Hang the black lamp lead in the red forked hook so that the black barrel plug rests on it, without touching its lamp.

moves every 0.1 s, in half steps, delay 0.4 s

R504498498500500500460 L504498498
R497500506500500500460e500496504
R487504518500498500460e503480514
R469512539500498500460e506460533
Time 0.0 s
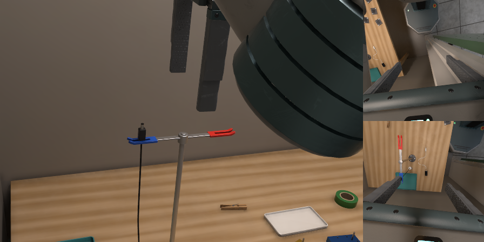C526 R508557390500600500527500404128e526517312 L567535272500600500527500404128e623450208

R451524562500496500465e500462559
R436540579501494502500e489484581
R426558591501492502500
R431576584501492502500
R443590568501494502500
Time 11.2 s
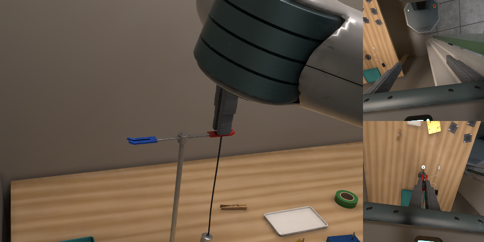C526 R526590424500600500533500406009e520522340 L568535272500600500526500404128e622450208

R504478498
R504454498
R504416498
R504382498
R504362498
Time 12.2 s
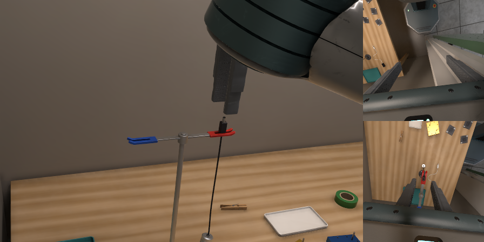C526 R526575424500600500533500406042e523514340 L567535272500600500526500404128e622450208

hold
hold
hold
hold
hold
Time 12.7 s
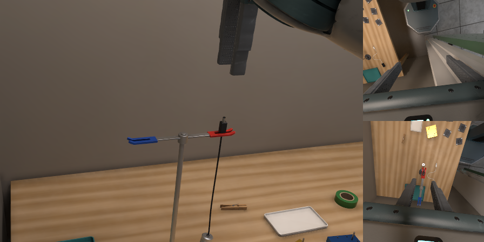C526 R526560424500600500533500406042e527505341 L567535272500600500526500404128e622450208

hold
hold
hold
hold
hold
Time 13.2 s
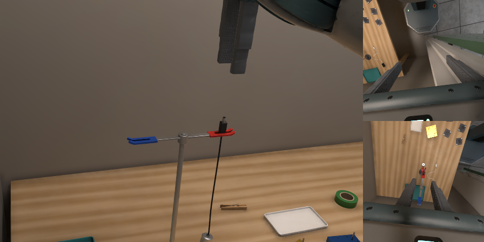C526 R526560424500600500533500406042e527505341 L568535272500600500526500404128e622450208

hold
hold
hold
hold
hold
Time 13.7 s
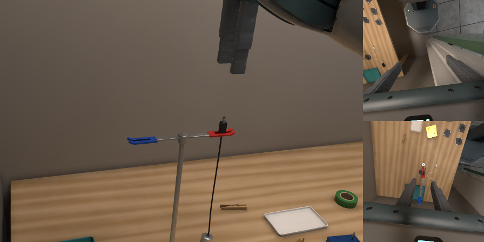C526 R526560424500600500533500406042e527505341 L567535272500600500526500404128e622450208

done
